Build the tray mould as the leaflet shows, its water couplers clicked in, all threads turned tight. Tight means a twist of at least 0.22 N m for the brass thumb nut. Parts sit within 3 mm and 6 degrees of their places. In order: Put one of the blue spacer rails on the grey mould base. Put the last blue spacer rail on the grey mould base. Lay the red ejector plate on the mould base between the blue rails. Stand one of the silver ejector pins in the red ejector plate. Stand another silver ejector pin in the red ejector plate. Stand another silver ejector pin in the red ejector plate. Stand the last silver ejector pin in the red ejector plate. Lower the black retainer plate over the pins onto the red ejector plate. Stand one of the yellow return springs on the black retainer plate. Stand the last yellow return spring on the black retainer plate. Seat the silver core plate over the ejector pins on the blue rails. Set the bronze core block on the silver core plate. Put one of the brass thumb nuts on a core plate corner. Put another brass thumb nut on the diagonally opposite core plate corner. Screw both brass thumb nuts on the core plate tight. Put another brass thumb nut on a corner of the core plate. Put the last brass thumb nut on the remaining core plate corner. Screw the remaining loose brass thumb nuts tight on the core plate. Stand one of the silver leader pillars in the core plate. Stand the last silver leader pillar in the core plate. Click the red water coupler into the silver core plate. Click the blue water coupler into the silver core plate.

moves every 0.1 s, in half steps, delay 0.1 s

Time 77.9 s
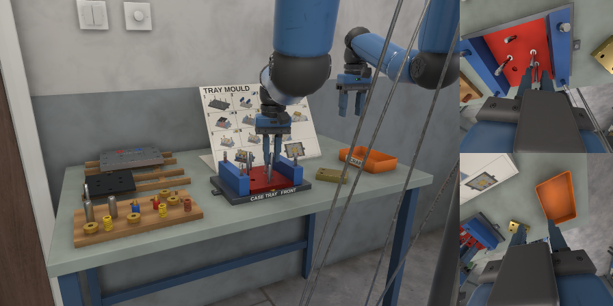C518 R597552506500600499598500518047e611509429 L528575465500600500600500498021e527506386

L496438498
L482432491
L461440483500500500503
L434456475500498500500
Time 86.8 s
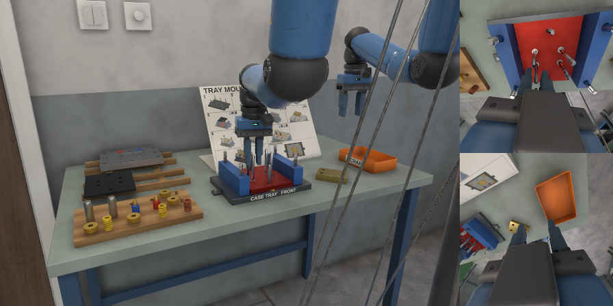C518 R597551506500600499598500518047e611509429 L514575459500600500599500513020e524507380

L500452500
L500436500
L501434498
L500446500
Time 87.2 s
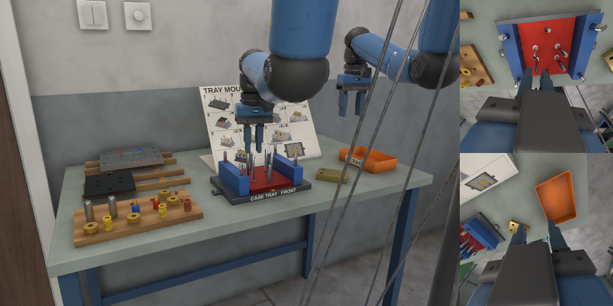C518 R597552506500600499598500518047e611509429 L514565459500600500599500513020e524507380

L500462500
L500480500
L500494500
hold
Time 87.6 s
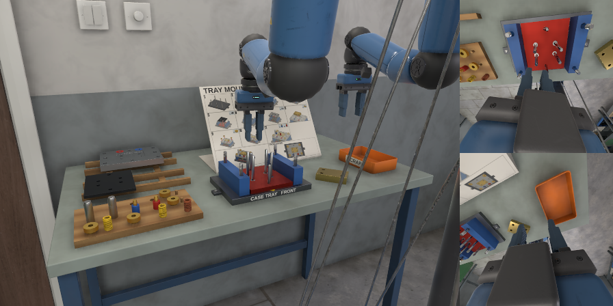C518 R597552506500600499598500518047e611509429 L514558459500600500599500513020e524507380

hold
B501501501
B504504504
B508508511
B514514520
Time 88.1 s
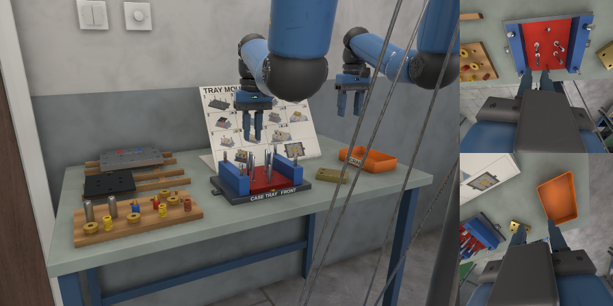C518 R595552506500600499598500519047e610509429 L513558459500600500599500514020e523507380

B519521528
B524526534
B527530540
B531534546
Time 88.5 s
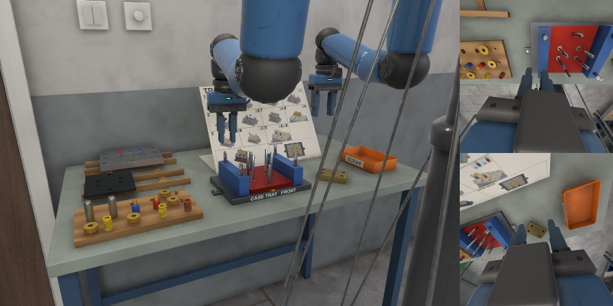C518 R570552508500600499596500528047e595509432 L493558453500600500597500523020e512507376

B533538550
B534539552
B535540553
B536541554
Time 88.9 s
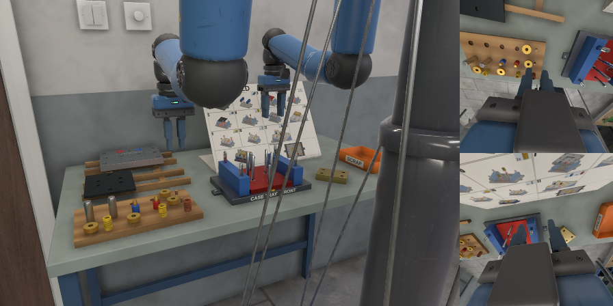C518 R528552505500600499591500542047e565509434 L460558439500600500593500537020e492507367

B535540553
B533538550
B531535547
B528531543
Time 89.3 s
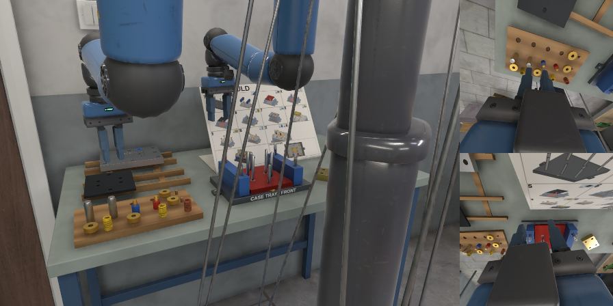C518 R485552495501600499583500556047e533509432 L428558419500600500586500552020e472507353

B524527537
B520522530
B516516522
B510510515
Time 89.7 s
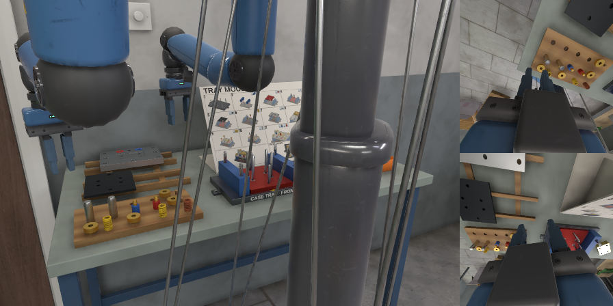C518 R458551485501600500576499565047e511509426 L410558403500600500580500561020e459507341

B504504507
hold
hold
hold
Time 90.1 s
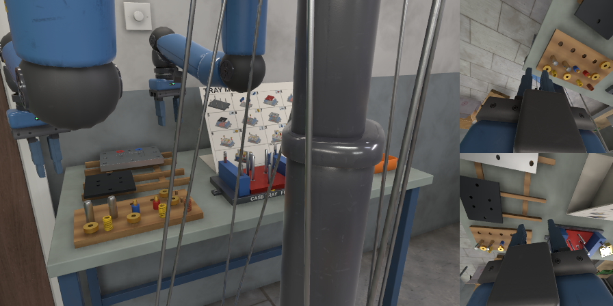C518 R454552483501600500575500566047e506509425 L407558401500600500578500562020e457507338

hold
hold
R475506492499486502500 L499504511499516502526 B500500500
R458514491496472505500 L504506524498532504500
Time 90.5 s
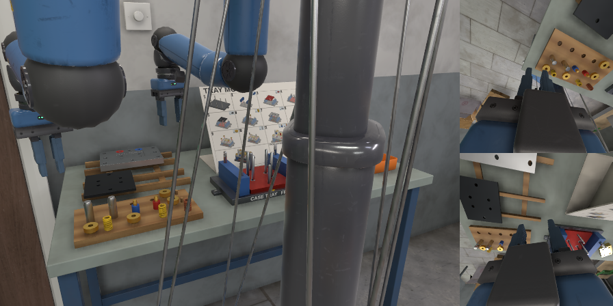C518 R453552483500600499572500569047e506509426 L408558402499600500581501558020e457507339

R451516492494466504500 L507506532498536504500
R451516492494464504500 L507506532497536505500
R450518489493464505500 L505508531497536505500
R450516489493464505500 L504508529498536504500
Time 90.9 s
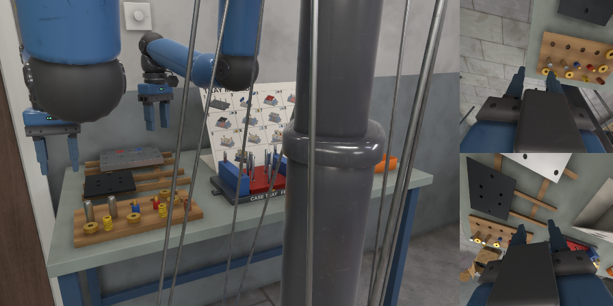C518 R443555481498600495554505584047e502509429 L409560408496600499593504537046e456506342

R449516486494466504500 L502506528498536504500
R449516486494466504500 L504506529500536504500
R452516488494464504500 L505506531500536504500
R452516490494464504500 L505506531500536504500
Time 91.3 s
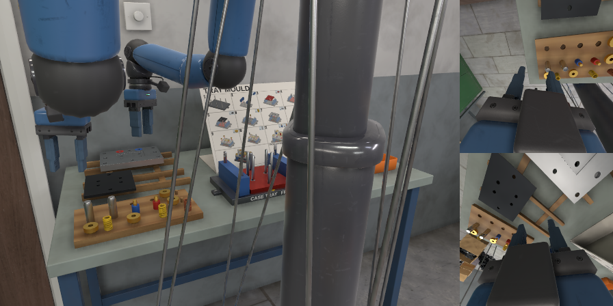C518 R432559478498599489529511595047e496508434 L410561414493600499599507510046e455506346

R452516490493466501500 L505506531500536504500
R452516490493466501500 L505508531502538505500
R452518488493466501500 L505508531502536505500
R451520487493466501500 L505506531502536505500
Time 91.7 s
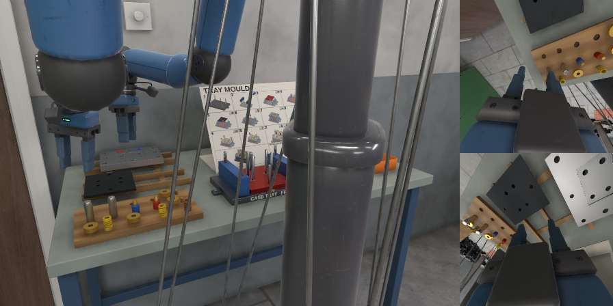C518 R420564476501598483500517598047e485505440 L411563422489599502597512478046e455504350

R452520488493466501500 L506506529502536505500
R453524491493464501500 L506506529503536504500
R453530491494464499500 L505508531503536504500
R456536490494468499500 L504508533503536504500
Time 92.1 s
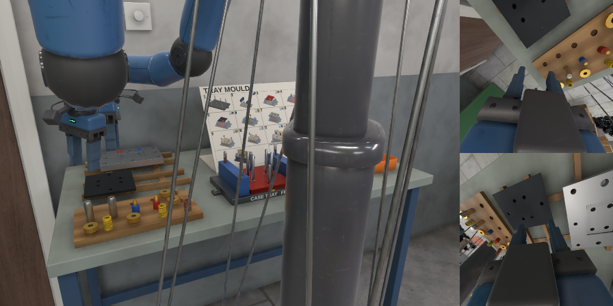C518 R411569474506598479476522595047e476502444 L412565428487599507588515456046e455504352

R470540492496480500500 L507508532503536504500
R488538497498492499500 L507508532503536504500
R498522499500498500500 L507510532505536504500
R500506500 L508510530505536504500
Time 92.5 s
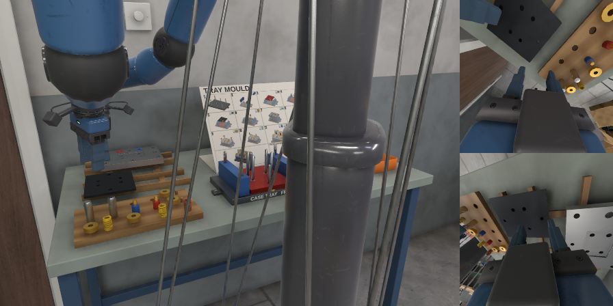C518 R405577472510597477465525590047e466497448 L413567436487598512572518433046e454502355

L508512530505536504500
L507514532504536502500
L507520532504536502500
L506526529505534503500
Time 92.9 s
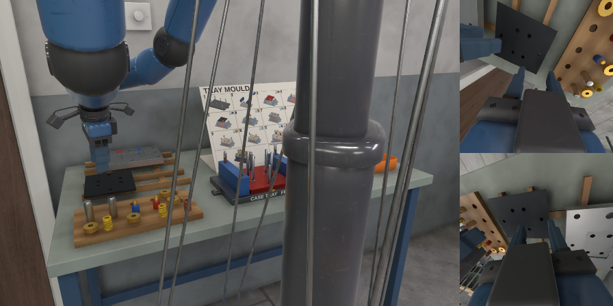C518 R405577472509597477464525590047e466496448 L415570443489598519551522416046e453501359

L506534521504524502500
L504536511502512501500
L503522504502506501500
hold
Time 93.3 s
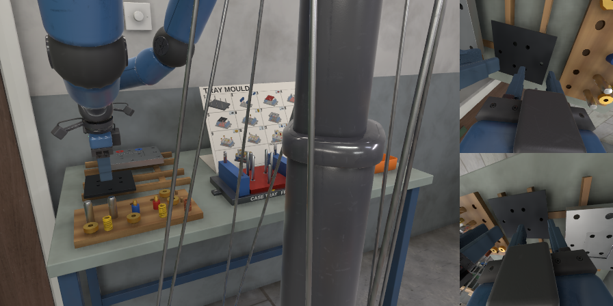C518 R405577473509597477465525590047e466496448 L416577447491597522537524410046e452499363

L501500498
hold
hold
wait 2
R501500503 L501500503
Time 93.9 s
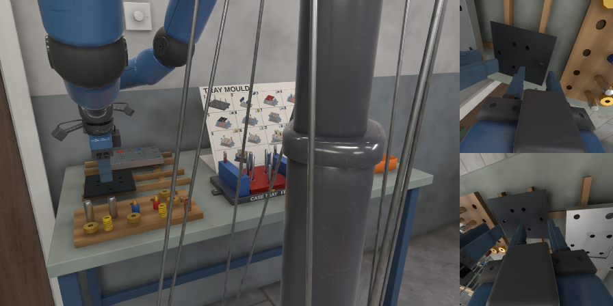C518 R405577472509597477465525590047e466496448 L416578446491597523536524410046e452499362

hold
hold
hold
R504522500 L505522498
R508544502500498500500 L510542498
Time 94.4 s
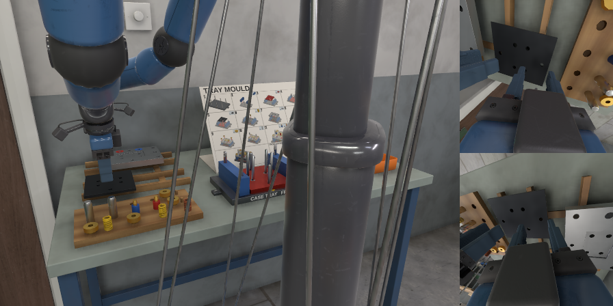C518 R405578473509597477464525590047e466496449 L416578447491597523536525410046e451499363

R506546501 L507546499
R502536501 L502538501
R500522500 L499524502
R500510500 L500510500
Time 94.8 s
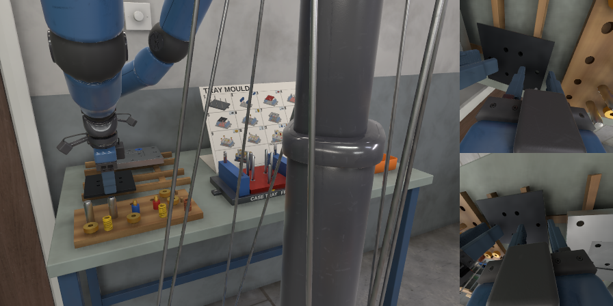C518 R407587473510597477464525590047e463494451 L417587447491597523536524410046e451497366

R501502494 L499500506
R506498487 L497498510
R507498486 L497498512
R507500486500500500500 L494498513
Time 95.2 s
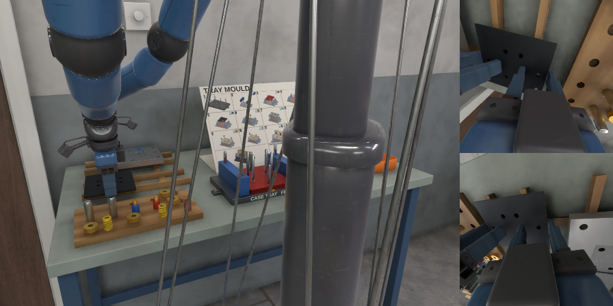C518 R407588472509597477464524590047e463494450 L417588448491597522536524410046e450495369

L493496514
hold
hold
R508482484 L494474513
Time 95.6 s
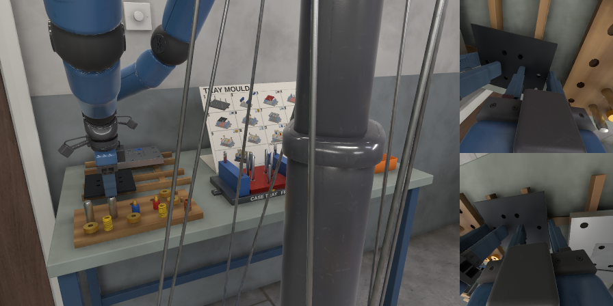C518 R407587472508597479464522590048e465495449 L417589448492598520536522409047e449494371

R506458478495498497500 L495450506505498503500
R506448461495492497500 L497436492505492503500
R505448440495486497500 L501436471505486503500
R503454421495482496500 L500442453507482503500
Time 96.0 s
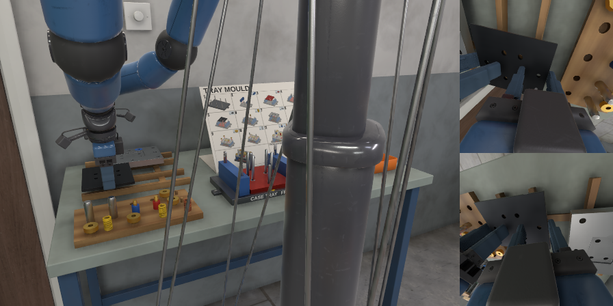C518 R406580469509597479461522589048e469499445 L417582446491598519539521410047e451498364

R501462411495478496500 L500448445507480503500
R499470406495476497500 L500458440505478503500
R500474404495476497500 L498464439505476503500
R501478402495476496500 L498468439505476503500
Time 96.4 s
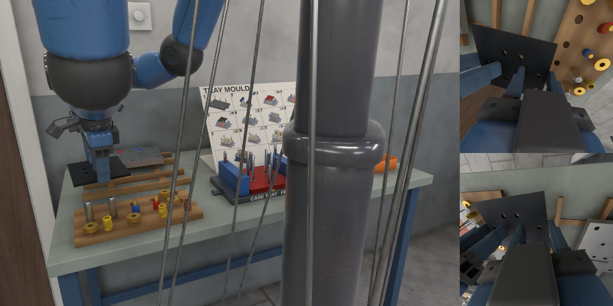C518 R404571453512598482448522583048e472501438 L418572432488598518552521417047e457505349

R502480403495476496500 L499470437505476503500
R503480402495474496500 L499470437505476503500
R503480402494474495500 L497470437505476504500
R505480402494476495500 L497470437505476504500
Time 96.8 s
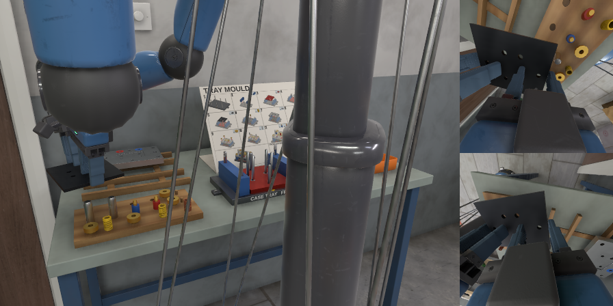C518 R402566435515598485434521572048e472502431 L420567416486598516566521428048e463508335

R506482405495476496500 L497472438505476504500
R506482405495476496500 L494472439505476504500
R505480407495476496500 L494472439505476504500
R507482408495476496500 L493472441504476506500
